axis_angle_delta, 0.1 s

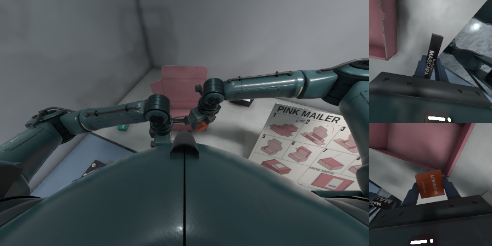R 407 -67 113, 14 9 -99, 53 -85 0, 57. L 308 69 114, 0 0 -100, -100 -1 0, 21. Base. Head 0 56. Camera 101 0 567, 56 0 -83, 0 -100 0

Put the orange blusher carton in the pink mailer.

right position: 4.3 3.7 0.0; rotation: 0.00 -0.07 -1.00 13.8; gripper: 5.4
left position: 0.0 0.0 0.1; rotation: 0.31 0.58 -0.75 0.1; gripper: 1.9
